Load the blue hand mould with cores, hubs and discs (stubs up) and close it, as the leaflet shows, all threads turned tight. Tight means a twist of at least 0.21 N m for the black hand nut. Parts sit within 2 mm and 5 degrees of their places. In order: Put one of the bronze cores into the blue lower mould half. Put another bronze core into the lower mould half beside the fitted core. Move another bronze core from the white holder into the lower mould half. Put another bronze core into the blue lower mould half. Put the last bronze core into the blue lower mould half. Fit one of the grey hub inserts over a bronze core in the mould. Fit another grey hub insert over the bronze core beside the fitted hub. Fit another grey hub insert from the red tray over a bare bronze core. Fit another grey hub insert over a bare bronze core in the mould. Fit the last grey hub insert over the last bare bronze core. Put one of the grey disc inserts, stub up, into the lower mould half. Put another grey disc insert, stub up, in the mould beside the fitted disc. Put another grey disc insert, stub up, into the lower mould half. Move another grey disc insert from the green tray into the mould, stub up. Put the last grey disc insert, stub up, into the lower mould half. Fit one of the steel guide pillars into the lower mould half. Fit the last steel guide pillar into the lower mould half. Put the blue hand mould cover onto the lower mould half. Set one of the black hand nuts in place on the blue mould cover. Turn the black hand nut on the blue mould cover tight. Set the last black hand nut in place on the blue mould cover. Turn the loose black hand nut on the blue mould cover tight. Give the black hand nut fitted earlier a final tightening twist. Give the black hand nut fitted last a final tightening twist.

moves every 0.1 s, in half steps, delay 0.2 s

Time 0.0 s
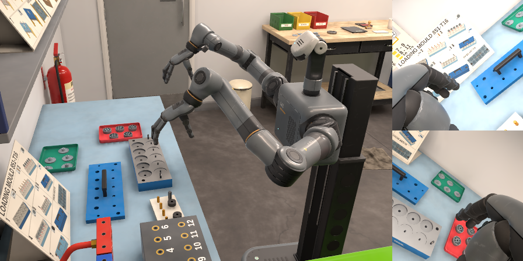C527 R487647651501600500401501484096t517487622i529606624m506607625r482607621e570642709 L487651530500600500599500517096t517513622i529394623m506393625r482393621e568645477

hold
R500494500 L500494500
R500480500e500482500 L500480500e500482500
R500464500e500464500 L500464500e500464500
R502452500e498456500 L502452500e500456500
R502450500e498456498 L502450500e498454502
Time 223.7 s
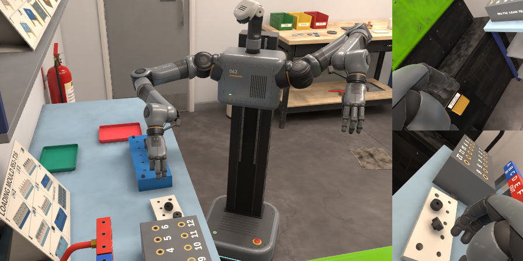C527 R476701549501600497507497400040t517518623i526575625m506575624r487541567e445651663 L639648557500600500522500598096t517513622i529394623m506393625r482393621e679599664

R524526455502536501500
R524524455502536501500
R521524457502536501500
R518528464500532500500
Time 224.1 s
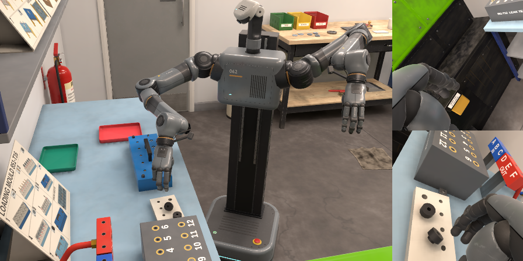C527 R481707539500600499479499402040t517518623i526575625m506575624r487541567e452659651 L639648557500600500522500598096t517513622i529394623m506393625r482393621e679599664

R514530473499524502500
R508530484499514502500
R503528493
R501518498
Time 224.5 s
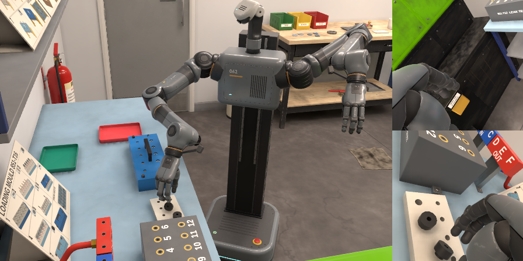C527 R485713532500600500458500409040t517518623i526575625m506575624r487541567e460664640 L639648557500600500521500598096t517513622i529394623m506393625r482393621e679599664

hold
hold
R499504502
R500510504
R500512504
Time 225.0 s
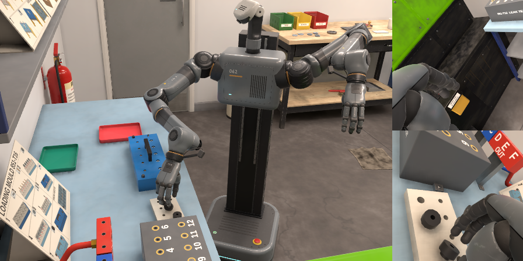C527 R485716531499600500457499410040t517518623i526575625m506575624r487541567e462666639 L639648557500600500522500598096t517513622i529394623m506393625r482393621e679599664

R502508505e495494502
R503506508e494496504
R505502510
R505502510
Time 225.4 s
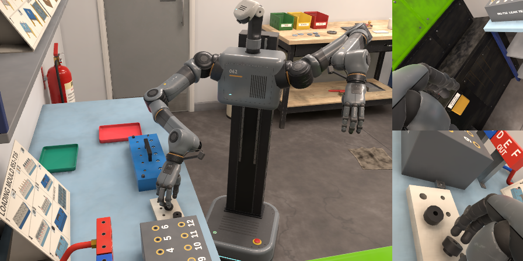C527 R485718532499600500458499409040t517518623i526575625m506575624r487541567e462666640 L639648557500600500522500598096t517513622i529394623m506393625r482393621e679599664

R505500510
R505500510
R505498508
R504496506
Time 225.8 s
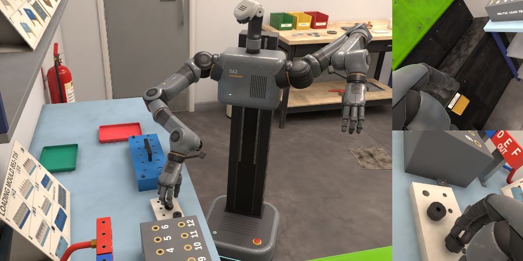C527 R486719535499600499458499409040t517518623i526575625m506575624r487541567e461666641 L639648557500600500522500598096t517513622i529394623m506393625r482393621e679599664

R499492502
R496492494
R494494489
R493498484
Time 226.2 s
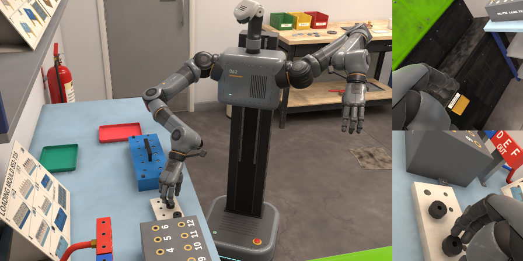C527 R487718536499600499458499409040t517518623i526575625m506575624r487541567e460666642 L639648557500600500522500598096t517513622i529394623m506393625r482393621e679599664

R493498484
R494498487
R497498492
R497500497
